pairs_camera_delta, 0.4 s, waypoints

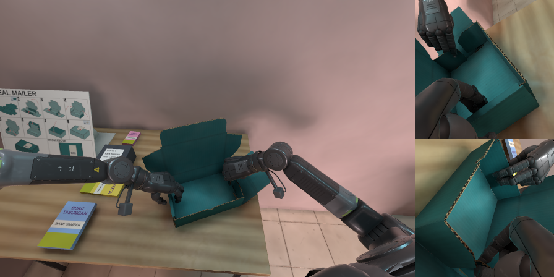R 83 145 669, -11 34 93, -97 15 -17, 0, tips 16 41 123, 17 52 125, 6 45 62, -10 43 56, -22 42 51. L -134 213 600, 1 73 68, -95 21 -22, 26, tips 15 -34 123, 23 -75 125, 6 -74 125, -10 -40 59, -22 -41 53. Base. Camera 612, 0 -73 -68

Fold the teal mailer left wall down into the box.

R: position x=+0 y=+3 z=+2 rotation rx=-0.5 ry=+0.1 rz=-0.2 grip=+1 thumb thumb_x=+7 thumb_y=+28 thumb_z=-14 index index_x=+6 index_y=-28 index_z=-16 middle middle_x=+0 middle_y=+0 middle_z=+0 ring ring_x=+0 ring_y=+0 ring_z=+0 little little_x=+0 little_y=+0 little_z=+0 | L: position x=-1 y=+2 z=+1 rotation rx=-0.4 ry=-0.4 rz=+0.2 grip=+2 thumb thumb_x=+0 thumb_y=+8 thumb_z=+1 index index_x=+0 index_y=+5 index_z=+0 middle middle_x=+0 middle_y=+4 middle_z=+0 ring ring_x=-1 ring_y=+0 ring_z=+12 little little_x=+1 little_y=+2 little_z=+7
